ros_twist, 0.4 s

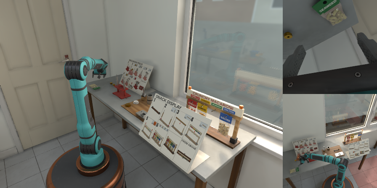R 227 624 158, -15 68 -72, -98 -3 17, 98. Base. Camera 98 -1203 779, 27 87 -42, 95 -31 -2

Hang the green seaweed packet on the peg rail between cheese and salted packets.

twist: {linear: {x: -0.044, y: 0.093, z: -0.159}, angular: {x: 0.10, y: -0.25, z: 0.48}}
gripper: {position: 0.098}
cmd_vel: {linear: {x: 0.000, y: 0.000}, angular: {z: 0.000}}
